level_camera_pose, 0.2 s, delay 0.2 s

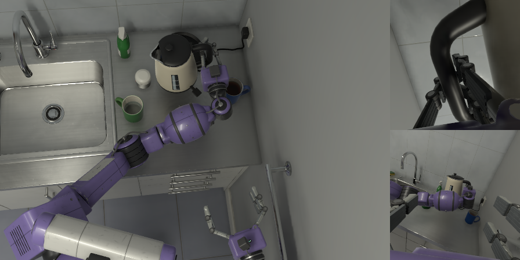R 201 1237 198, -33 11 94, 94 -8 34, 128. L 157 1379 765, -21 -1 98, -97 11 -21, 12. Camera 1621, 8 95 31, 100 -8 0
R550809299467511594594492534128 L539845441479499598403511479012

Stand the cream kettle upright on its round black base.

L547848450507501600400497507000
